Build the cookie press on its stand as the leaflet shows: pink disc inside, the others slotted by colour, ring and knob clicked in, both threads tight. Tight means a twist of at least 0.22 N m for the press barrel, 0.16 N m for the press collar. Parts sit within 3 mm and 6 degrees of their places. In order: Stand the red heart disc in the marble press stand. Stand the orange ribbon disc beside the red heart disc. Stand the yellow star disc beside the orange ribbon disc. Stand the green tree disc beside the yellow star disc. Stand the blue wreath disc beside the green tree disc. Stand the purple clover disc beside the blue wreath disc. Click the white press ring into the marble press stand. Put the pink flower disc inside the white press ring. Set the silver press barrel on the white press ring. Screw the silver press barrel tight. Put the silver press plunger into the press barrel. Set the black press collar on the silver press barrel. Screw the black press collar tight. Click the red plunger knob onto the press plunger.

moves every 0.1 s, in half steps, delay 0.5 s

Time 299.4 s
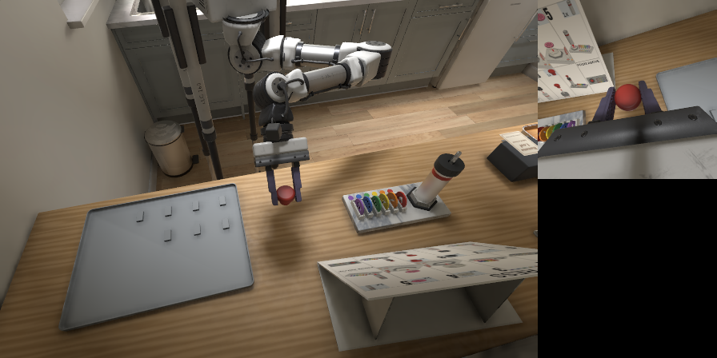C552 R512616323514566427402500481039e572590425

R610476537500474500500
R609476538500474500500
R609478538500474500500
R609478538500476500500
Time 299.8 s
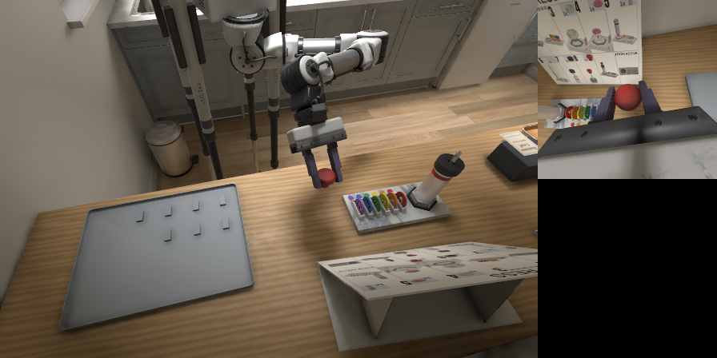C552 R535610331527567431407500464039e575589441

R609480538501476498500e493486546
R609482541501474498500e492486540
R609484541500474500500
R607486540498476499500
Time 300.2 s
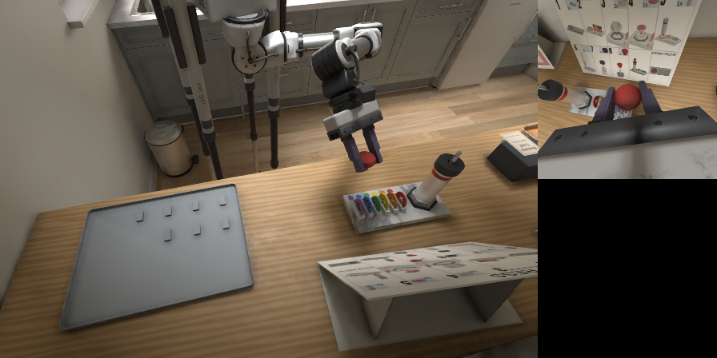C552 R557605339538567436415500448039e575589455

R598494535498478499500
R584500531500480500500
R562504523500484500500
R541506516501490498500
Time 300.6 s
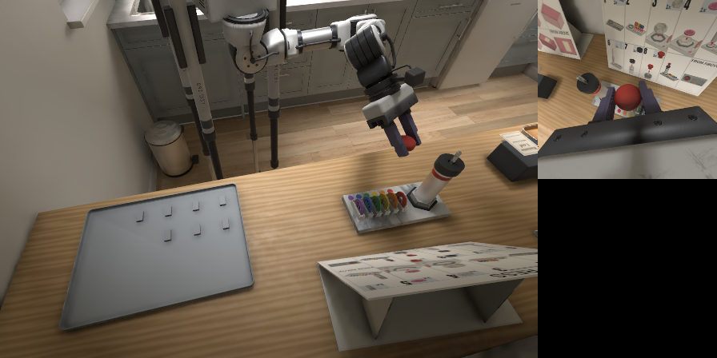C552 R580601347549567444425500434039e573587464

R519504508
R506500502500498500500
hold
hold
